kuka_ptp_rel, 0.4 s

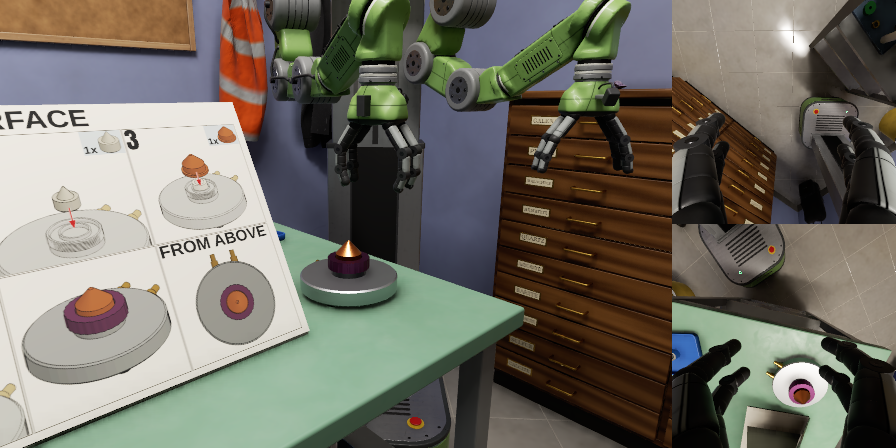R joints -27 0 75 37 119 149 85, 497 14 139, -1 0 -100, 49 87 0, 89, tips 18 -55 147, 18 50 147, -18 50 147, -18 -50 147. L joints 35 -40 95 63 74 -164 129, 358 392 144, 0 0 -100, 0 -100 0, 126, tips 18 74 147, 18 -74 147, -18 -74 147, -18 74 147. Torso joints 754. Base. Camera 1264 26 270, -96 -10 -26, -10 99 -1

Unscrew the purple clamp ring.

R: PTP_REL {A1 5.13, A2 17.62, A3 -16.90, A4 -3.39, A5 4.89, A6 -5.96, A7 14.62}
R: GRIP(68.2)
R: SET_thumb({thumb_x 0.0, thumb_y 11.6, thumb_z 0.0})
R: SET_index({index_x 0.0, index_y -4.8, index_z -0.1})
R: SET_middle({middle_x 0.0, middle_y -4.8, middle_z -0.1})
R: SET_ring({ring_x 0.0, ring_y 4.8, ring_z -0.1})
L: PTP_REL {A1 0.04, A2 -0.16, A3 0.22, A4 -0.03, A5 0.10, A6 -0.09, A7 0.05}
